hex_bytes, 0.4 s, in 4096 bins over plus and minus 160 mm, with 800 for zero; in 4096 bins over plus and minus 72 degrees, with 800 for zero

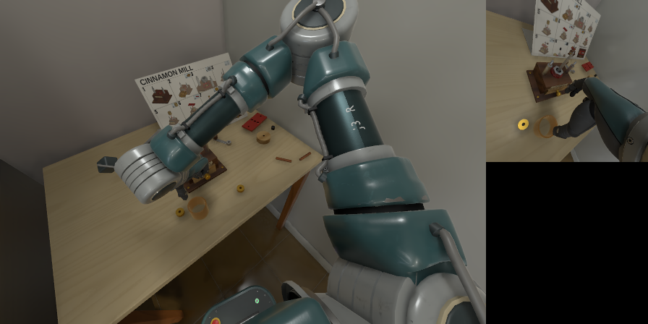R -146 415 275, -2 100 4, 16 -4 99, 78, tips 15 0 124, 24 93 126, 6 93 125, -10 40 66, -22 39 60. Base. Camera 554, 0 77 64, 100 0 0

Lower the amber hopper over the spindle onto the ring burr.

7976ECA518217E280F305800800800800800800800800800800800800800800800800800800
